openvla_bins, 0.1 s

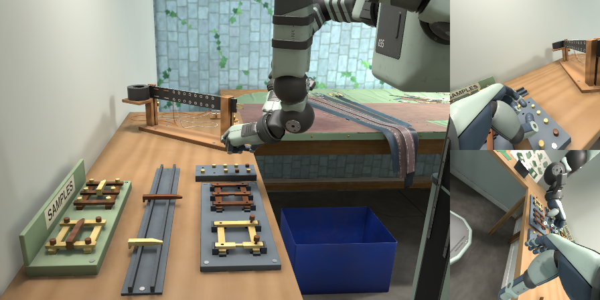R 142 -46 1113, 1 94 34, -38 32 -87, 81, tips 13 -10 103, 18 89 104, 3 90 105, -11 90 102. L 32 0 966, -11 55 83, 98 19 1, 7, tips 15 -26 90, 15 -54 92, 5 -37 62, -8 -34 56. Base. Camera 399, 1 -94 -34

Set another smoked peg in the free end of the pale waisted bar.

128 128 128 128 128 128 255 128 128 128 128 128 128 128 128 128 128 128 128 128 128 128 122 138 135 21 128 128 128 128 128 128 128 128 128 128 128 128 128 128 128
